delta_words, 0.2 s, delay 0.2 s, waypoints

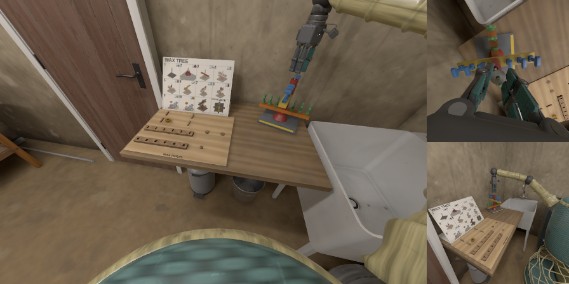R 377 194 684, -1 100 0, -85 -1 -53, 27. Base. Camera 478, 0 69 72, 100 0 0

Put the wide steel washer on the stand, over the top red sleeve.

R right 7 down 16 away 5 tipaway 0 close 27 B500500501
